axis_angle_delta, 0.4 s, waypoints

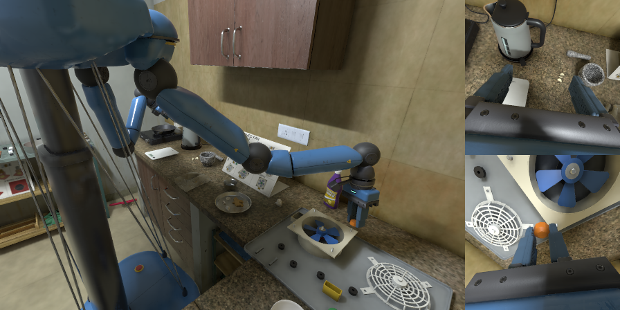R 418 -743 869, -3 -12 -99, 57 82 -12, 24. L 512 338 1009, 70 -12 -71, -16 -99 0, 94. Base. Camera -283 -775 1326, 73 57 -39, 63 -78 3

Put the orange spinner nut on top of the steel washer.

right position: -0.8 2.6 -0.7; rotation: 0.10 0.08 0.99 44.9; gripper: 2.1
left position: 0.0 0.0 0.0
base: 0.0 0.0 0.0
